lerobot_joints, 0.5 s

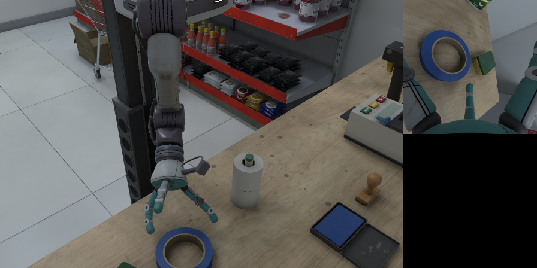R joints 39 100 87 -68 69, 441 -308 72, 68 -55 -49, -45 -84 32, 119, tips 0 -94 106, 81 47 107, -44 25 123. Torso joints 941. Camera 804 -549 627, -59 53 -61, 66 75 0
{"j1.pos": 39.0, "j2.pos": 99.8, "j3.pos": 87.0, "j4.pos": -67.7, "j5.pos": 68.8, "grip.pos": 100, "thumb_x.pos": 0.0, "thumb_y.pos": -94.3, "thumb_z.pos": 105.6, "index_x.pos": 81.2, "index_y.pos": 46.9, "index_z.pos": 107.2, "middle_x.pos": -43.5, "middle_y.pos": 25.1, "middle_z.pos": 122.8, "t1.pos": 940.7}

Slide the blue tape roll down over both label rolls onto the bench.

{"j1.pos": 38.8, "j2.pos": 104.4, "j3.pos": 76.8, "j4.pos": -63.1, "j5.pos": 68.8, "grip.pos": 100, "thumb_x.pos": 0.0, "thumb_y.pos": -94.4, "thumb_z.pos": 105.5, "index_x.pos": 81.4, "index_y.pos": 47.0, "index_z.pos": 107.0, "middle_x.pos": -43.4, "middle_y.pos": 25.2, "middle_z.pos": 122.8, "t1.pos": 940.6}
